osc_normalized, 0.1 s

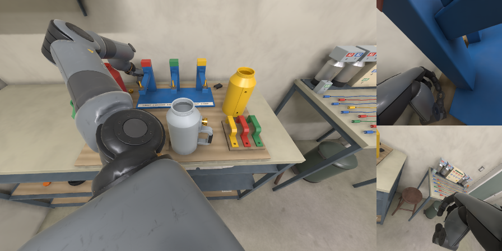R 587 -345 281, 0 -1 -100, 91 42 0, 7, tips 17 30 107, 25 63 109, 6 44 75, -13 40 66. L 312 795 12, 0 0 -100, -96 -27 0, 8, tips 17 -28 108, 25 -61 109, 6 -44 69, -13 -40 61. Base. Head 53 50. Camera 96 62 478, 38 52 -76, 80 -60 0

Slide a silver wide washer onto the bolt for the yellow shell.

[0.000, 0.000, 0.000, 0.000, 0.000, 0.000, 0.86, 0.000, 0.000, 0.000, 0.000, 0.000, 0.000, 0.000, 0.000, 0.000, 0.000, 0.000, 0.000, 0.000, -0.001, 0.014, 0.000, 0.000, 0.000, 1.00, 0.000, 0.000, 0.000, 0.000, 0.000, 0.000, 0.000, 0.000, -0.012, 0.000, -0.006, -0.006, 0.000, 0.000, 0.000, 0.000, 0.000]
